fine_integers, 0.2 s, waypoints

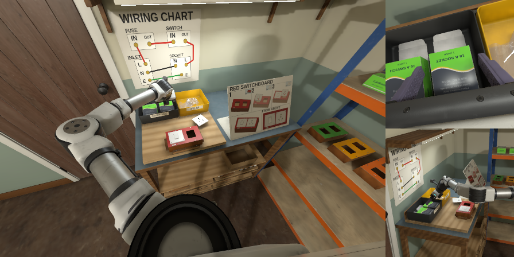R 938 83 117, 63 11 -77, 17 -99 0, 95. Base. Camera 249 -9 601, 67 -8 -74, -12 -99 0
93844,8275,11743,-28947,-2524,-10451,9492,0,0,0

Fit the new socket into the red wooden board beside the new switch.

92753,7624,13843,-29093,-2026,-10502,9191,1,5,-1
